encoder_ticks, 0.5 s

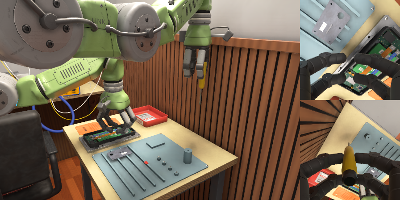R joints -12 36 36 46 105 165 -91, 627 -86 1061, 0 0 -100, -89 -46 0, 11, tips 19 -14 130, 18 13 131, -18 6 130, -18 -6 130. L joints -17 -5 29 87 123 140 81, 460 96 872, 4 3 -100, -49 87 1, 11, tips 18 14 130, 18 -13 131, -18 -14 131, -18 13 131. Torso joints 769. Base. Camera 116 -478 1218, 61 72 -34, 76 -65 0
1916,2458,2456,2576,3240,3924,1014,11,19,-14,130,18,13,131,-18,6,130,-18,-6,130,1859,1986,2380,3041,3453,3641,2971,11,18,14,130,18,-13,131,-18,-14,131,-18,13,131,769,0,0,2048

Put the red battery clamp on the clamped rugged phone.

1916,2457,2457,2576,3240,3924,1013,0,18,-6,126,24,-1,123,-18,-5,122,-18,6,122,1690,2142,2262,2980,3376,3683,3620,11,18,14,130,18,-13,131,-18,-13,131,-18,13,131,769,0,0,2048
